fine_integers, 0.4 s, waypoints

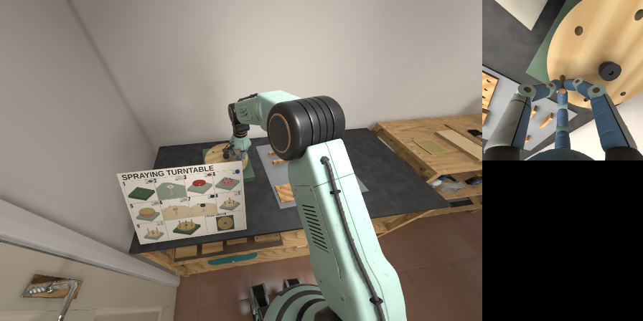R 578 126 117, 1 -1 -100, 98 17 0, 6, tips 0 -10 146, 10 5 146, -10 6 146. Base. Camera 50 199 692, 66 -10 -74, -14 -99 0
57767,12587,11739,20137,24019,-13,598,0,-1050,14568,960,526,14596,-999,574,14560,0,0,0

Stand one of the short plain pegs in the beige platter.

57768,12588,10892,20138,24020,-15,0,0,410,13752,-967,-512,13281,869,-424,13386,-4,-4,0
